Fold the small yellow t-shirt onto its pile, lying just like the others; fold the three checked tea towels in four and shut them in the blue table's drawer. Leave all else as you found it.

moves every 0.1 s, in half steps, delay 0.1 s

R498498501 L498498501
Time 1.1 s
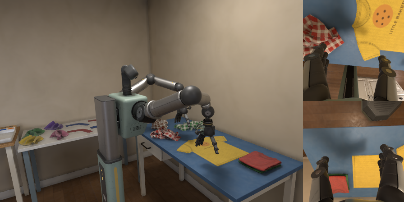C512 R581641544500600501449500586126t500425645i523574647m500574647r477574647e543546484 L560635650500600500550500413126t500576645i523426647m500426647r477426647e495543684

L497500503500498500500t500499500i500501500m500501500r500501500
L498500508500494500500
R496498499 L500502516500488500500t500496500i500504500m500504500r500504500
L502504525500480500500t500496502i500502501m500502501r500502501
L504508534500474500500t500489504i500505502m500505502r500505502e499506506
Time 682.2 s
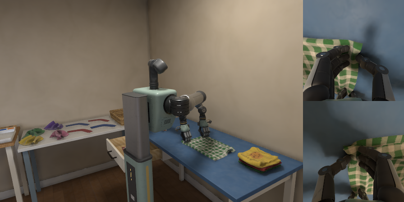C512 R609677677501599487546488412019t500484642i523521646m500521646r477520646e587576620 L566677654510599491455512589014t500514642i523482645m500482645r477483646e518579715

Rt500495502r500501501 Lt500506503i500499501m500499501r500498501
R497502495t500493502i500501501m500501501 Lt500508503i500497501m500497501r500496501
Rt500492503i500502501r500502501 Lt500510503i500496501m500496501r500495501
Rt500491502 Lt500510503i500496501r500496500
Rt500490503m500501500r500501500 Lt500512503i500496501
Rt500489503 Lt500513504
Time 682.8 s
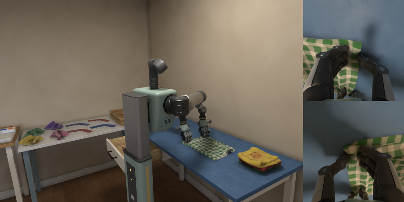C512 R609676677501599487546488412022t500482643i523522647m500522647r477522647e587576619 L567676654510599491455512589021t500517642i523479646m500478647r477478647e518579715

Rt500489503 Lt500514504i500497500
Rt500493503i500499500m500499500r500499500 Lt500508503i500501500m500501500r500501500
Lt500508503
Rt500496502i500498500r500498500 Lt500505503m500502500
R497506497t500499501m500499500 L498506501t500504502m500501500
Rt500505499i500495499m500495499r500495499 Lt500498500i500503499m500504499r500503499
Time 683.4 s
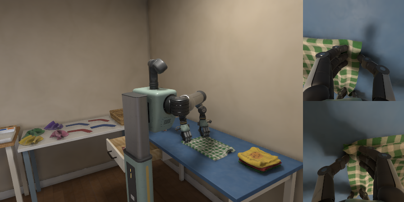C512 R609676677501599487546488412022t500481643i523521647m500521647r477521647e587575619 L566676654510599492455512589021t500518643i523478647m500479647r477479646e518579715

Rt500510497i500492498m500492498r500492498 Lt500492498i500507498m500507498r500507498
Rt500512495i500491497m500491497r500492497 Lt500488496i500509497m500509497r500509498
R499504494t500511496i500492498m500493498r500493498 Lt500487496i500509498m500508498r500508498
Rt500506498i500495499 Lt500491497
Rt500502500i500497500m500497500r500499500 Lt500496500i500504500r500503500
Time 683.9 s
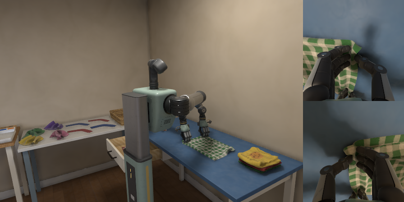C512 R609677677501599487546488412005t500491640i523514645m500515645r477512644e587576620 L567677654510599491455512589004t500508640i523486644m500486645r477487644e518579715

Rt500499502i500499501m500498501r500501501 Lt500501501i500501501m500503500r500501501
Rm500498500r500501501 Lt500502502i500500501r500500501
Rt500501501i500498500r500500501 Lt500502502m500503500
Rt500506498i500495499m500495499r500497500 Lt500499501i500501500m500504500r500501500
R499504496r500496499 Lr500502500
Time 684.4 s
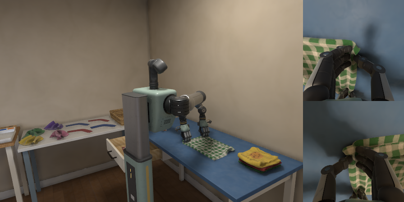C512 R609677677501599487546488412006t500490642i523513645m500514645r477512645e587576620 L567676654510599491455513589005t500509642i523488645m500486646r477488645e518579715

Rt500512495i500492498m500492498r500493498 Lt500494497i500504499m500507498r500505499
Rt500511495i500492498m500491498 L496506499t500492497i500505499m500509498r500506499
Rt500514493i500491498m500489497r500493498 Lt500487493i500508497m500512496r500508497
Rt500513493i500492498 Lt500486493r500507497
Rt500514492i500492497m500488496r500493497 Lt500485492i500507498m500513496r500508497
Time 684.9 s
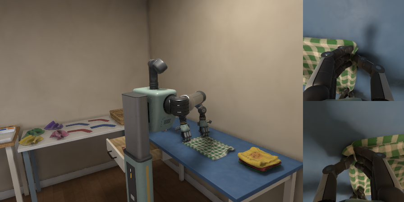C512 R609677677501599487546487412001t500494641i523508644m500512646r477507644e587576620 L566676654511599491455513589002t500507641i523492644m500487646r477492644e518579715

R499506498t500515492 Li500506498
hold
Lt500485492m500514496
Ri500493498
hold
Lm500514495
hold
R499502498 L499504498
R499498498 L499498498
R499486496502500500500i500493497r500493498 L499488498501498502500i500505498
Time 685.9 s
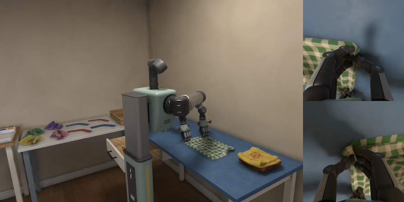C512 R609677677501599486546487412000t500495641i523507644m500513646r477506644e587576620 L567676654511599491455512589001t500506641i523494644m500487646r477493644e518579715

R499472494504500501500i500493497m500487495 L499474496503498503500
R500458492504500501500 L499458494503500503500t500485492r500506497
R500452490504500501500t500514492i500493498m500486495 L500450492503500505500i500503499m500515495
R501448488504500501500 L502448492503500505500i500503499e515452487
R503448486506502501500r500496498 L504448491503502503500r500507497e519438482
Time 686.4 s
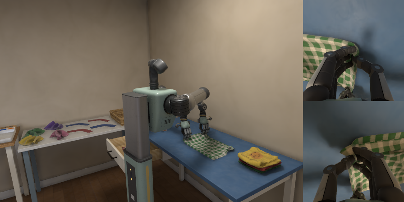C512 R609666676501599490546491412000t500496641i523505644m500513647r477503643e593566615 L567666654507600494454509589000t500504641i523498642m500487647r477494644e521571713

R503450486506504501500t500515492i500494497m500485495 L504450491503504503500t500485492m500516494e514442485
R504450484503506503500i500494497r500496498 L502450490505504503500e512444484
R504450482503506503500 L502450490506504501500e514440477
R505450481503506503500m500484494 L501452488505504503500e511444478
R505452479504504501500i500493497 L501450486503504503500i500502500m500517494e507448479
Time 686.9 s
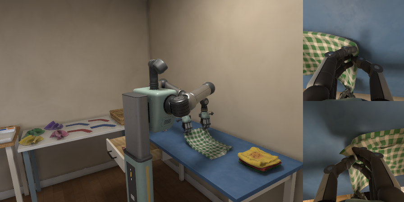C512 R611653672499600494542495409000t500496641i523505644m500514647r477502643e600556606 L568653652505600498458504590000t500504642i523499642m500486647r477494644e524555708

R507452477506504501500 L503450486504504501500r500508497e506442475
R507456479505506503500r500496498 L503456486504504501500t500485491e504446474
R507460479 L503460486503504503500t500484491
R504468482501504502500e504476482 L500468490503504503500m500517493
R503478488e501478486 L499478494r500508497
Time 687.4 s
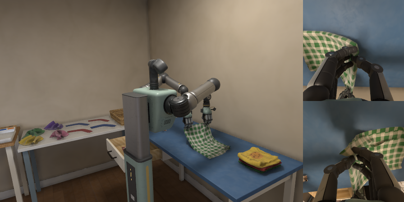C512 R613642667497600498538499408000t500496641i523505644m500514647r477502643e605549598 L569642649503600501461500592000t500504642i523500642m500486648r477494644e525543702

R501488494e497486493 L499488496
R499496496500500500500 Li500502499m500518493
R499498498
hold
hold
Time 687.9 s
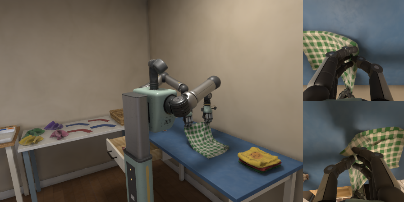C512 R613641667497600498538499408000t500496641i523505644m500514647r477502643e605546596 L569640648503600501461500592000t500504642i523501642m500486648r477494645e525542702

hold
hold
R498498501 L499500498
hold
hold
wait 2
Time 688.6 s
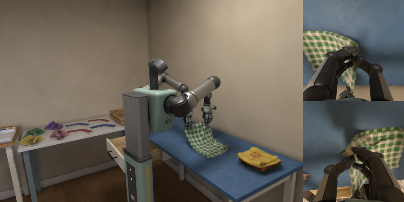C512 R613641667497600498538499408000t500496641i523505644m500514647r477502643e605546597 L569640648503600501461500592000t500504642i523501642m500486648r477494645e525542702

R501492496500502500500 L497492497500502500500
R502482492500504500500 L497484495500504500500
R503468486502508500500 L497468493500508500500
R505456481500510500500 L498454491500510500500e487458487
R508442475500512498500e494460480 L498442491500512500500e480440481
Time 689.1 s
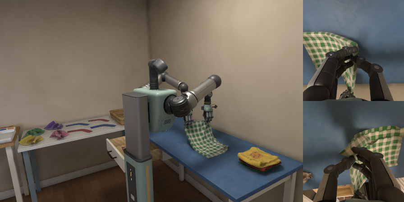C512 R614635665496600498534500406000t500496641i523505644m500514647r477502643e606543594 L569634647503600501466500594000t500504642i523501642m500487648r477494645e523537701

R506434473500514498500e492452473 L498436491500514500500e477446482
R505434470500516500500e494458472 L497436493500514500500
R507436469500516500500e492458471 L499436496500514500500
R505436470500516500500e488454473 L499438498500514500500
R503436468500516500500e486456470 L499438498500516500500
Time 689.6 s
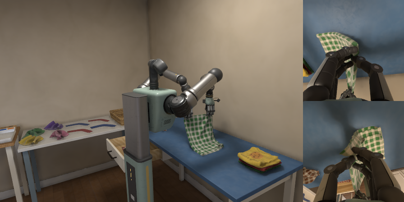C512 R616618657497600499521500402000t500496641i523504644m500514647r477502643e604530585 L569618646504600501479500598000t500504642i523501642m500486648r477494645e517525697

R502436466500520500500e485456468 L496438499502520500500r500509496e468452478
R500436463502526499500e488458462 L496438501502524499500e463446475
R497432458503530497500 L497434505503528497500e463456481
R494434454503534497500e492464447 L496436509505532497500e463468489
R493438453505534497500e486460445 L494438515505534497500e463472489
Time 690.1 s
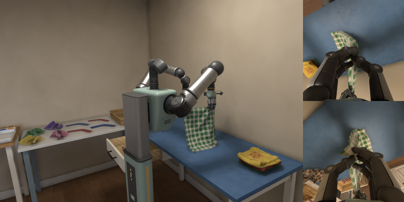C512 R616601647499600502497502400000t500496641i523504644m500514647r477502643e602519572 L568601647506600502503498600000t500504642i523501642m500486648r477495645e507513693

R491438453505534497500e478456444 L493438519505534497500
R483440457503534497500e476460451 L491442521505534495500
R478446462503536497500e481472459 L491448521505534495500
R476454472505534497500e488482462 L493454523505534497500
R474460478505534497500e483482467 L495460523507532497500
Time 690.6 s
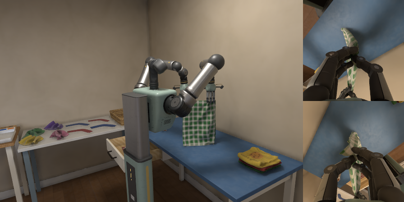C512 R612586637503600506465507406000t500496641i523504644m500514647r477502643e597509557 L567586653510599504535493594000t500504642i523502642m500486648r477495645e496507691

R472464481507534497500e479478468 L497464522507532497500
R467466482507534497500e483482469 L497466522509534498500
R465466482507534497500 L496468524509534496500t500484491
R465470482509534498500r500497499 L498470524509532496500
R465472484509534496500 L502472527509532498500
